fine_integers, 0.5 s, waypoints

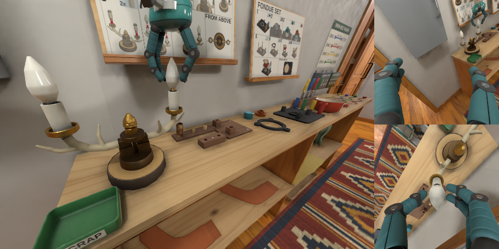R 483 -171 1054, 0 0 -100, 76 65 1, 37, tips 0 -27 146, 12 27 147, -12 26 147. L 169 443 1155, 88 -43 -20, -47 -78 -41, 126, tips 0 75 145, 12 -74 147, -12 -74 147. Base. Head -29 25. Camera 189 -45 1070, 79 -45 -42, -49 -87 0
48297,-17140,105443,13057,28562,80,3676,0,-2747,14578,1151,2651,14678,-1152,2628,14704,16900,44277,115540,21916,-10366,19740,12610,0,7511,14546,1151,-7409,14653,-1151,-7409,14653,0,0,0,-5128,4311

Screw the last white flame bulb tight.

48165,-17133,105408,14091,28068,-2,2029,0,-1785,14578,1152,1842,14679,-1152,1702,14706,16895,44278,115534,21918,-10368,19738,12610,0,7511,14546,1151,-7409,14653,-1151,-7409,14653,-1,-15,0,-5127,4311
